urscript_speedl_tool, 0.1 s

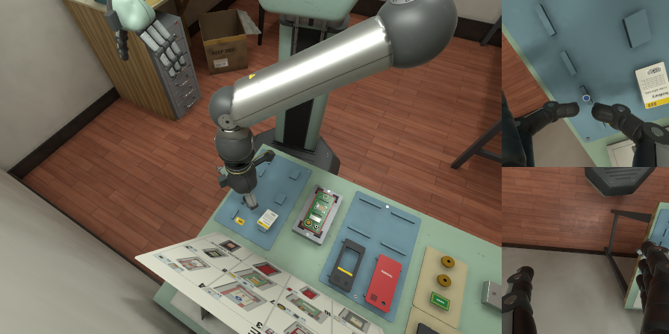R -259 374 554, 0 100 0, 93 0 -36, 126, tips 0 -75 145, 23 74 147, 0 74 147, -23 74 147. L -49 632 321, 1 100 1, 48 1 -87, 13, tips 0 16 129, 23 -100 131, 0 -14 130, -23 -103 129. Base. Camera 660, -4 84 54, 100 5 0

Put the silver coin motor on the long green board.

speedl(in_tool([0.000, 0.000, 0.000, 0.00, 0.00, 0.00]), a=5) # right
rq_move(0) # right
set_thumb([0.000, 0.000, 0.000]) # right
set_index([0.000, 0.000, 0.000]) # right
set_middle([0.000, 0.000, 0.000]) # right
set_ring([0.000, 0.000, 0.000]) # right
speedl(in_tool([-0.006, -0.002, 0.058, -0.03, -0.07, -0.01]), a=5) # left
rq_move(229) # left
set_thumb([0.000, 0.000, 0.000]) # left
set_index([0.000, 0.000, 0.000]) # left
set_middle([0.000, 0.000, 0.000]) # left
set_ring([0.000, 0.000, 0.000]) # left
set_base([0.000, 0.000, 0.00])
